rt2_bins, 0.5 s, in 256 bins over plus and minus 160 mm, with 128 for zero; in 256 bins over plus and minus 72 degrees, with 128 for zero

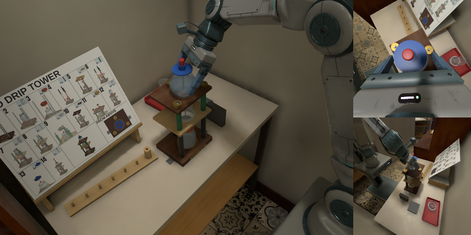R 598 2 313, 20 51 -84, 93 -36 0, 104. Camera 88 473 844, 54 -46 -70, -69 -72 -7

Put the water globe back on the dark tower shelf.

0 122 113 204 128 128 128 13
